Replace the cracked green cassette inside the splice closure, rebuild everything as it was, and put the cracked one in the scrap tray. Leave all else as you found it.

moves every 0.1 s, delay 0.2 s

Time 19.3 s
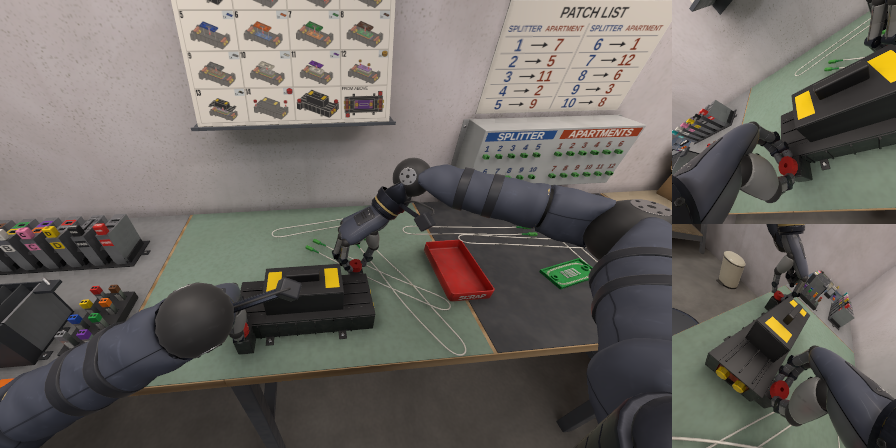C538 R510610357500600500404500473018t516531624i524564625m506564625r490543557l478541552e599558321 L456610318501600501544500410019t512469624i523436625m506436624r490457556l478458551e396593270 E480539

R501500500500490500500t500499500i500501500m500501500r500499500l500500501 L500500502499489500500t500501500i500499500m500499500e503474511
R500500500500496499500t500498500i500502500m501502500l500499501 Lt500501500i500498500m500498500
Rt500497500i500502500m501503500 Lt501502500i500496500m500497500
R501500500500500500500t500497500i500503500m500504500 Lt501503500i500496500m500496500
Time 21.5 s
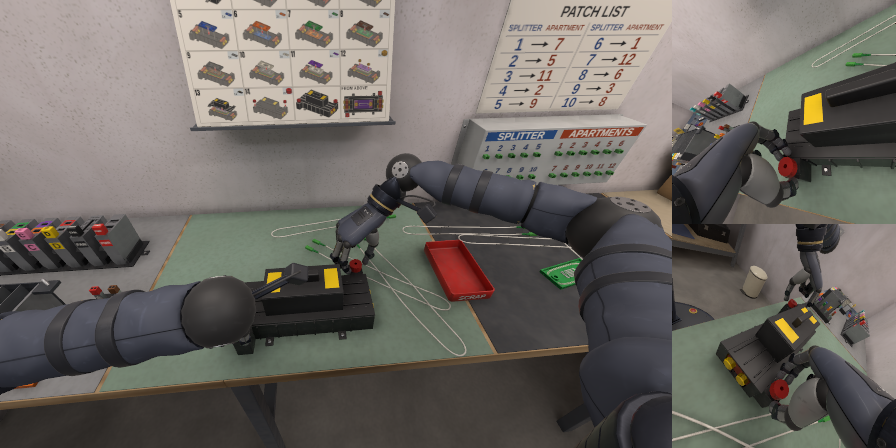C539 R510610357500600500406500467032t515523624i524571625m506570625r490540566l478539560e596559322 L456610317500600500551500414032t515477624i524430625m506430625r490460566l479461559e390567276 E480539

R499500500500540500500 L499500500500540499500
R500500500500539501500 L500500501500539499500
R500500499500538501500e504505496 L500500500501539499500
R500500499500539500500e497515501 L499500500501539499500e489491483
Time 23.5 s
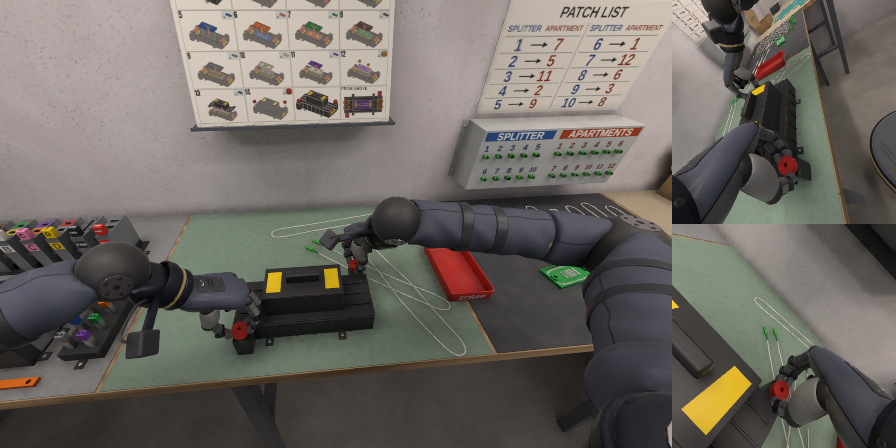C538 R510610357501600500461500592019t517530624i524564625m506564625r490540563l479539557e600564319 L455610318499600500417499444020t515470623i523435625m506436625r490460563l479461556e372561256 E480539

R501499500500459501500r500500497l500500498 L501499499501459500500
R501500501500459500500 L502499499501459500500r500499497l500499498
R501500501500459500500t499519494r500501497l500501498 L502499499500458500500
R501500501500458500500 L502499499500457500500
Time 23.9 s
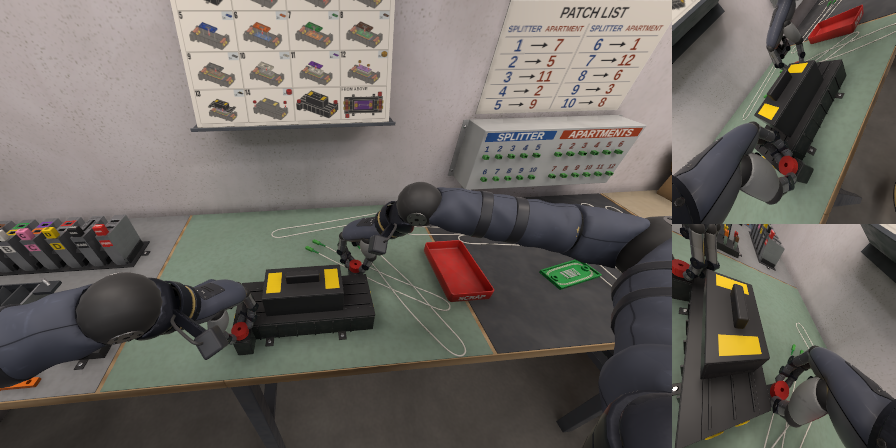C538 R510610357500600500415500553019t517530624i523563625m506564625r490540560l479539554e605561315 L455610317500600500464500407019t515470623i523435625m506436625r490459559l479460554e374563258 E480539

R501500501499456500500 L502499500500456501500i499510497r500499498l500499498e531506536
R501500501499451500500r500501499l500501499 L502500500500452501500e536492540
R501500501499455501500t499512497i499493498m500493498 L502499500500456501500t501489497i499506498m500506498r500499500l500500499e534479536
R501500501499473501500t500502500i500499500m500499500r500499500l500500501 L502499500500474501500t500498500i500501500m500501500r500501501l500501501e521481521
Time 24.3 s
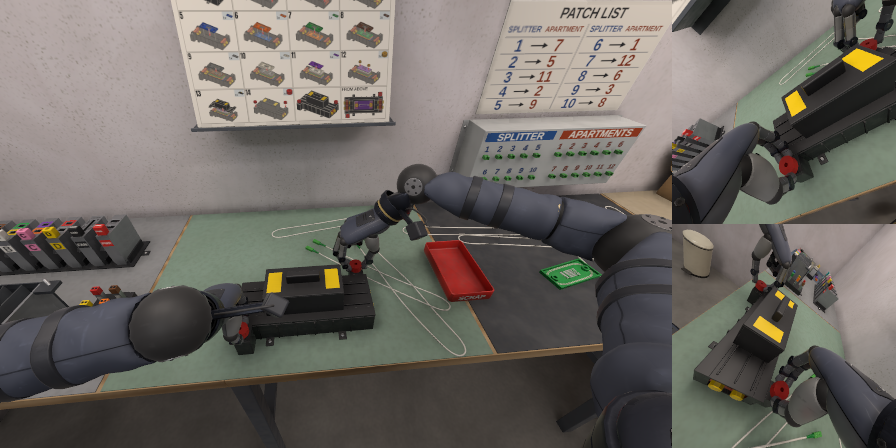C538 R510610357501600501400501492019t517530624i523564625m506564625r490541557l479540552e600563319 L456610318501600500527500404019t515470623i524435625m506437625r490459557l478459552e384567271 E480539

R501499501500498500500t500499500i500501500m500501500r500499501l500499501 L501499500500498501500t500501500i500498500m500499500e501479504
R501500500500526499500t500497500i500502500m500502500 L500499499500526500500t501502500i500497500m500498500e481478485
R501500500500544500500t500496500i500503500m500503500 L500499499500543500500t501503500i500496500m500497500e467490470
R501500499500547500500t500496500i500504500m500503500 L500499499500546500500t500502500m500497500
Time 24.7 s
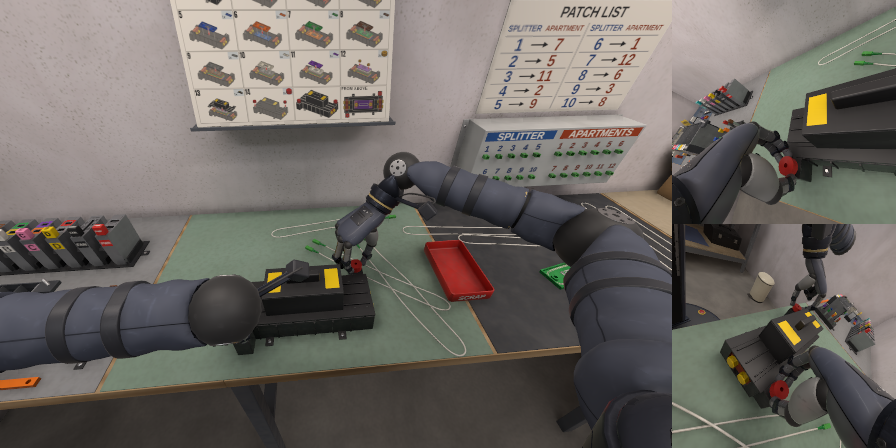C538 R510610357500600500411500455021t517529624i524565626m506565626r490541557l478541553e593564324 L456610317500600500561500421022t514472624i524434625m506435625r490459557l478460552e393559280 E480539

R500499500500544500500m500502499 L500500500500544500500
R500500500500541501500 L500500500500542499500i500501500m500499499
R499500499500540501500t499499500m500501500r500500503l501499502 L499500500500540499500t500501500i500501500m500498500r500500502l501500502
R499499499500539500500m500501500r500500504l501499504e502505498 L499500500500539500500t500502500i500500501
